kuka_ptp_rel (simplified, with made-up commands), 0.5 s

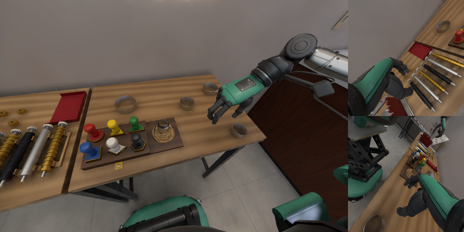R joints 88 95 -71 126 126 -74 -63, 356 -266 105, 1 1 -100, 0 100 1, 68, tips 14 5 125, 24 89 125, 6 89 125, -10 41 66, -21 40 59. L joints 97 106 -65 107 109 -74 -17, 416 474 203, 0 0 -100, -94 35 0, 42, tips 15 -18 124, 24 -76 125, 7 -75 125, -10 -41 66, -22 -39 59. Torso joints 179. Base. Camera 170 -23 397, 60 -21 -77, -26 -96 6

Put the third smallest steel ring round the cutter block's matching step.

R: PTP_REL {A1 3.87, A2 8.85, A3 -8.59, A4 -6.73, A5 2.05, A6 -5.63, A7 -15.56}
L: PTP_REL {A1 0.04, A2 -0.02, A3 0.07, A4 -0.06, A5 0.02, A6 -0.09, A7 -0.01}
L: GRIP(42.1)
